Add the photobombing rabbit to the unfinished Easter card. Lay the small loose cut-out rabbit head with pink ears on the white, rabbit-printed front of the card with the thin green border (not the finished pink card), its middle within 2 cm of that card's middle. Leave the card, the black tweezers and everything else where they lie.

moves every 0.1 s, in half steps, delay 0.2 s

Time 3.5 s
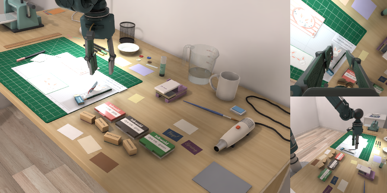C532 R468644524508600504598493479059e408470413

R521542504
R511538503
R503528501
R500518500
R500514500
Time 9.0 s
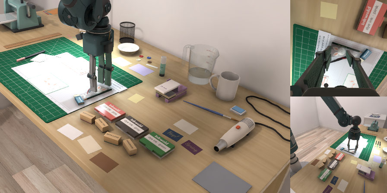C532 R465656517500600500450500413059e413476417

hold
R499502498500498500500
R498504497500496500500
R498508497
R499510498
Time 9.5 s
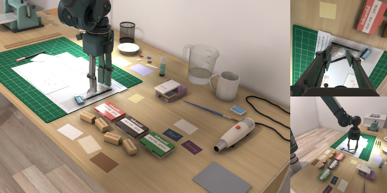C532 R465657516500600500450500414059e413476417

R500512500
R500510500
hold
R500502500500500500490
R500502500500500500490
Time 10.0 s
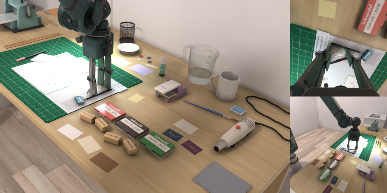C532 R465659516500600500451500413059e413477417

R500502500500500500490
hold
hold
R500502500500500500486
hold
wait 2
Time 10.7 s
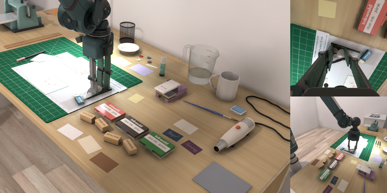C532 R465659516500600500450500413039e413477417

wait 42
R500496500
R500488500
R498474501
R498466501
R500474500
R502488499
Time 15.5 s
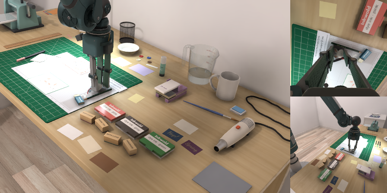C532 R464656516500600500450500413039e412475416

R500496500
hold
hold
hold
R477496504500504500500
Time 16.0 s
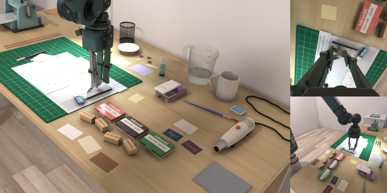C532 R464652516500600500451500413039e412473414

R449492508500508500500
R425492510500510500500
R415494512500512500500
R403496516500512500500
R399500516499514503500
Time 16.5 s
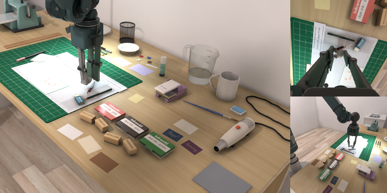C532 R452651518500600500445500416039e406471415

R398506515499514503500
R398510515501514502500
R405514515501514502500
R416518514499512503500
R439524510499510503500
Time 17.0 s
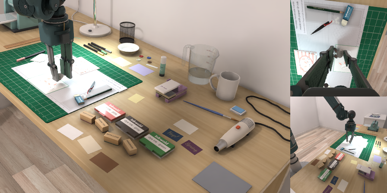C532 R424652522501600500434501425039e393468417

R462526506499506503500
R483522503500504504500
R496514500
R502506499
hold
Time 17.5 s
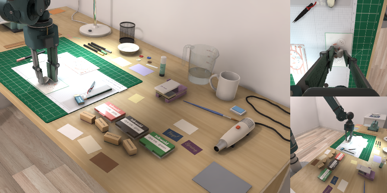C532 R412658524501600500429500429039e386471422

R500500500
hold
R500500500500498500520
hold
R500500500500500500500
hold
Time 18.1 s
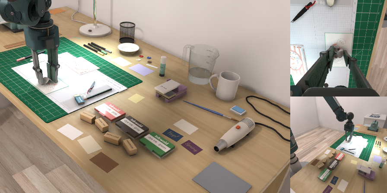C532 R412658524500600500430500429039e387472422

hold
hold
hold
R500490500
R501480502
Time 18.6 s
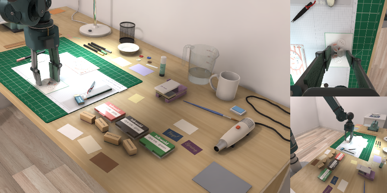C532 R412658524500600500429500429059e387472422

R509478508
R522484518
R530494524
R531504526
R523514519
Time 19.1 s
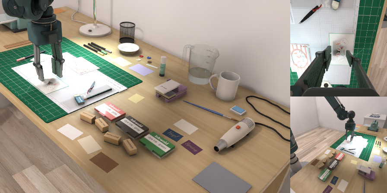C532 R415654527500600500430500429059e387470421

R512520509
R504520502
R501514502
R500508500
hold
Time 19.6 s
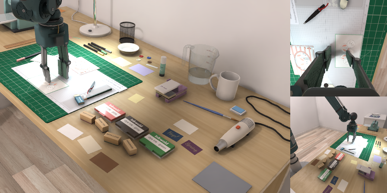C532 R419658530500600500429500429059e390475424

hold
hold
R500486500
R501466502
R501442502
R504426502
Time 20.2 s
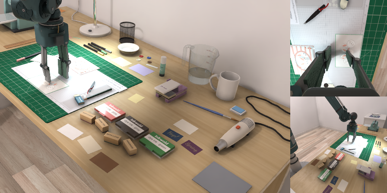C532 R419656530500600500429500429059e390475424

R505418504
R506422506
R506436506
R506456506
R504478502
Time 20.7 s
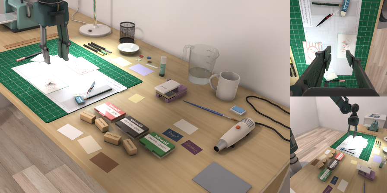C532 R420636532500600500430500429059e388465415

hold
hold
hold
hold
hold
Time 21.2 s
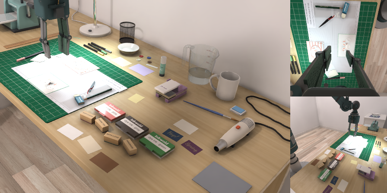C532 R421632532500600500430500429059e387462412

hold
hold
hold
hold
hold
